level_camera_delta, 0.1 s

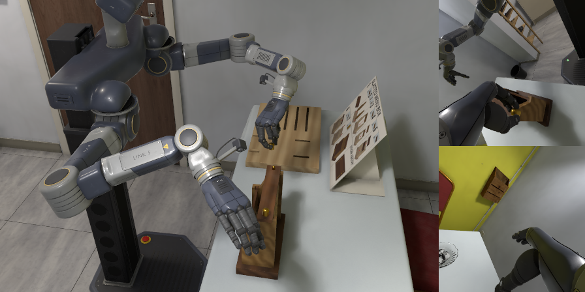R 31 709 661, 21 91 -36, 47 -42 -78, 96, tips 15 -12 123, 21 106 124, 4 106 125, -13 107 122, -28 104 102. L 133 797 1129, 15 97 -20, 77 1 64, 9, tips 14 -32 125, 24 -55 126, 6 -57 125, -11 -43 56, -22 -42 51. Base. Camera 1084, -2 58 81, 100 3 0

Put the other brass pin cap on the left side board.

R500499500500500500500t500500500r500500500l500500500 L502500456499502500491t502482494i497511496m500507497r500500500l501501501 B500500500
